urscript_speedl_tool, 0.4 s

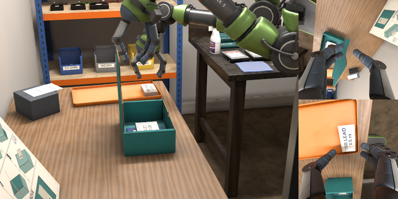R -8 510 1489, 2 100 1, 98 -2 19, 60, tips 0 -39 145, 12 38 146, -12 38 146. L -41 287 971, -14 99 -1, -89 -13 -44, 24, tips 0 21 146, 12 -20 147, -12 -20 147. Base. Camera 596, -1 38 92, 100 2 0

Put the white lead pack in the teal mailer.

speedl(in_tool([0.007, -0.013, 0.104, 0.00, 0.00, 0.00]), a=5) # right
rq_move(133) # right
set_thumb([0.000, 0.000, 0.000]) # right
set_index([0.000, 0.000, 0.000]) # right
set_middle([0.000, 0.000, 0.000]) # right
speedl(in_tool([0.000, 0.000, 0.000, 0.00, 0.00, 0.00]), a=5) # left
rq_move(207) # left
set_thumb([0.000, 0.000, 0.000]) # left
set_index([0.000, 0.000, 0.000]) # left
set_middle([0.000, 0.000, 0.000]) # left
set_base([0.000, 0.000, 0.000])
